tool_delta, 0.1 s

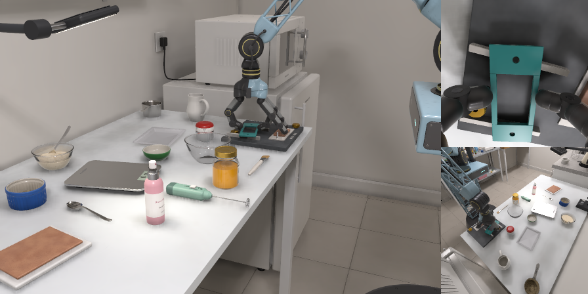R 102 457 1448, 1 100 0, 98 -1 -19, 48, tips 0 -37 160, 30 116 164, 0 34 162, -30 118 163. Camera 492, 0 34 94, 100 0 0

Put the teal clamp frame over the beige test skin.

R500501497500500499483t500503499i500492505m500496498r500496504
